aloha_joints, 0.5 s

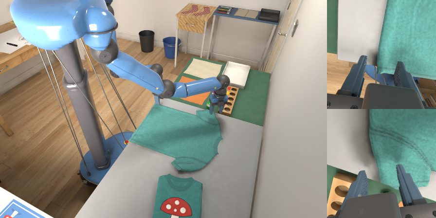R joints -2 41 54 0 -95 95, 664 -192 56, 0 0 -100, -100 4 0, 51. L joints -40 -1 116 0 -110 4, 348 -10 51, 6 -5 -100, -59 -81 0, 50. Torso joints 664. Base. Camera 149 -1053 958, 16 71 -68, 98 -21 1
[-0.704, -0.021, 2.024, -0.003, -1.926, 0.076, 0.53, -0.040, 0.711, 0.950, 0.000, -1.660, 1.656, 0.54, 0.664, 0.000, 0.000, 0.000]

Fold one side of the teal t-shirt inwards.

[-0.702, 0.003, 1.894, 0.000, -1.898, 0.075, 0.53, -0.041, 0.721, 0.818, 0.000, -1.537, 1.656, 0.54, 0.664, 0.000, 0.000, 0.000]
